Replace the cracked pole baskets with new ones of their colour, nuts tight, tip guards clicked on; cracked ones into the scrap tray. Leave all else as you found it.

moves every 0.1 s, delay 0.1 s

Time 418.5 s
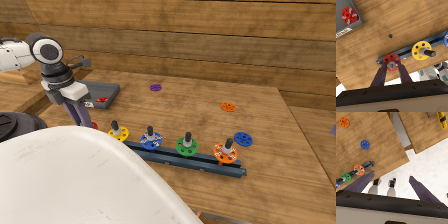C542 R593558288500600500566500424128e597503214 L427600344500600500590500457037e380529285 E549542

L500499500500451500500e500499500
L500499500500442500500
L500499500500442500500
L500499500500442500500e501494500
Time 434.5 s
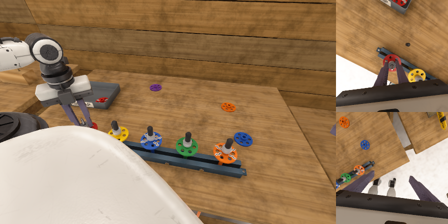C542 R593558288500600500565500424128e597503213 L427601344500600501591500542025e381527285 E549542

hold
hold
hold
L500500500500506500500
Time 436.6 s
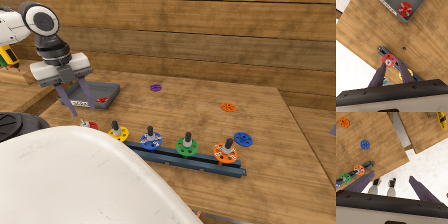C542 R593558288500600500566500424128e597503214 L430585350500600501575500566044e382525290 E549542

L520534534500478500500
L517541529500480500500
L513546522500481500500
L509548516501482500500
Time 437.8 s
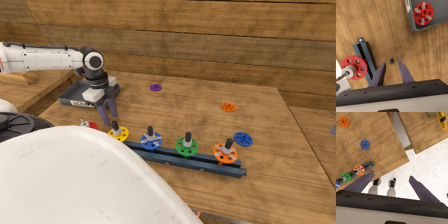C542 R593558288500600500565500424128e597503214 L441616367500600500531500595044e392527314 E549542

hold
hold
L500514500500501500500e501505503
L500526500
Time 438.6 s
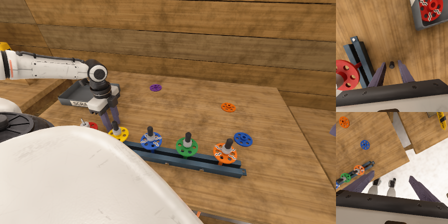C542 R593558288500600500566500424128e597503214 L441627367500600500531500595044e393529317 E549542

hold
L500500500500500500460
L500500500500500500460
L500500500500500500460
hold
L500500500500500500462
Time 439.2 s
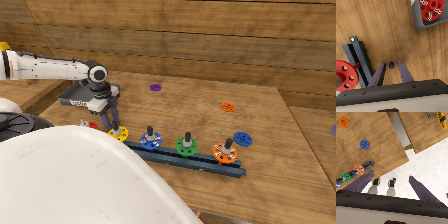C542 R593558288500600500565500424128e597503213 L441627367500600500531500595038e394529317 E549542

hold
hold
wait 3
L500487500
L500473500
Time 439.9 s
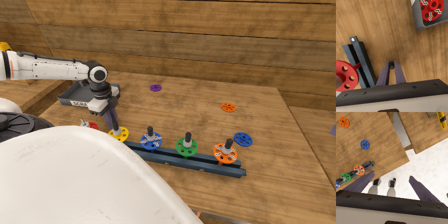C542 R593558288500600500566500424128e597503213 L441627367500600500531500595017e394529317 E549542

L500461499
L499454498
L496451494e492499486
L493453488
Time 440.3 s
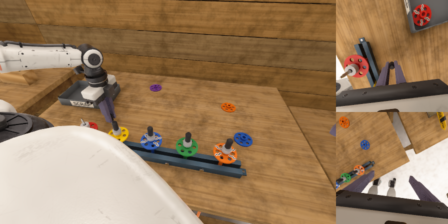C542 R593558288500600500566500424128e597503214 L440611367500600500531500595017e391527312 E549542

L488458479
L483465471
L480473465
L479481463
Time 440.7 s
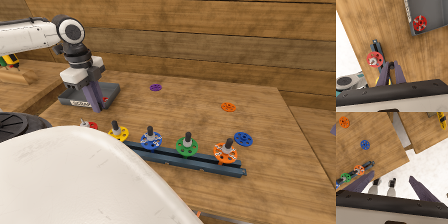C542 R593558288500600500566500424128e597503214 L435592358500600501531499595017e386525301 E549542

L482489469
L487493479
L493497489
L498499496
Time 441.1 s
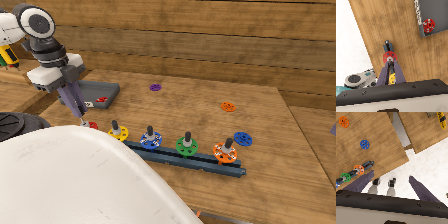C542 R593558288500600500566500424128e597503214 L428586345500600500531500595017e382523286 E549542

hold
hold
hold
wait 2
L500508501
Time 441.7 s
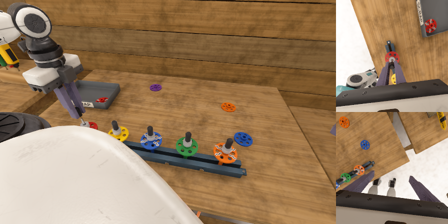C542 R593558288500600500566500424128e597503214 L427586344500600500531500595017e381522285 E549542

L500516501e499506501
L500519500
L500518500
L500515500
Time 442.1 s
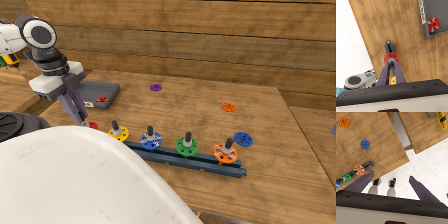C542 R593558288500600500566500424128e597503213 L427593344500600500531500595017e381524285 E549542

L500512500
L500510500
L500513500
L500514500
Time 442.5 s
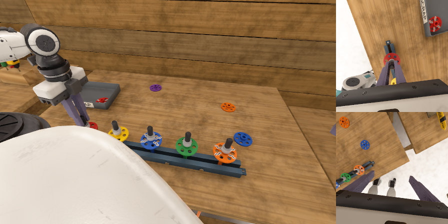C542 R593558288500600500566500424128e597503214 L427595345500600501531500595017e381524286 E549542

hold
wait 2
L500507500
L500502500499501500527
L500500500
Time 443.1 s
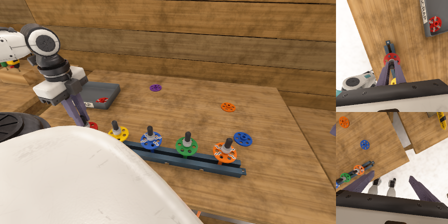C542 R593558288500600500565500424128e597503214 L427595345500600500531500595017e381524286 E549542

hold
hold
hold
hold
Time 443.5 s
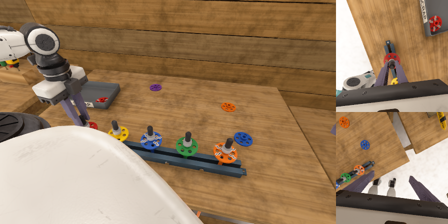C542 R593557288500600500566500424128e597503214 L427595344500600500532500595034e381524285 E549542

L501498500
L505486499500505500500
L512474497500513500500
L526475494500529500500e502506516
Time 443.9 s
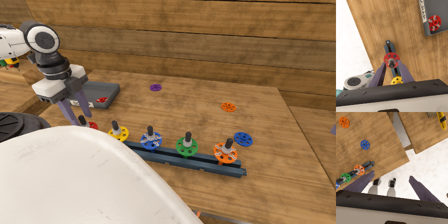C542 R593557288500600500566500424128e597503213 L428593344500600500535500594044e381523285 E549542

L539482492500544500500
L546490491500551500500
L547496490499552500500
L547500490499551500500
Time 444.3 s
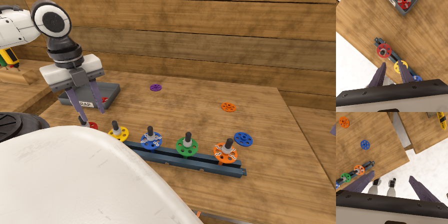C542 R593558288500600500566500424128e597503214 L443584341500600501581500559044e384526296 E549542

L546501491499551499500e521512545
L546501491500551499500e527513546
L547500490500552499500e533513547
L547500490500552500500
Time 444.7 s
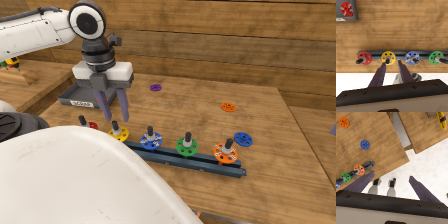C542 R593558288500600500566500424128e597503213 L464584337500600500599500484044e393531316 E549542

L545500491500549499500
L536501492499539499500
L525500495499528500500
L514500497500515500500
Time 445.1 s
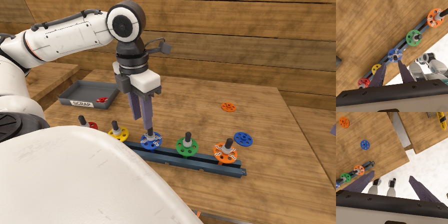C542 R593558288500600500566500424128e597503213 L482584332500600500564500423044e410536334 E549542

L505500499500505499500
L500500500500501499500
hold
hold
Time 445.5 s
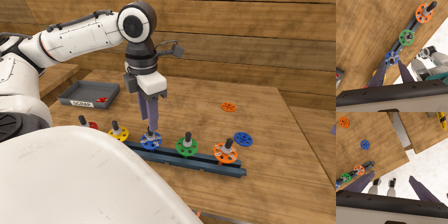C542 R593558288500600500566500424128e597503214 L486584332500600500552500415044e414537337 E549542

hold
hold
L500514500
L500528500
L499527500
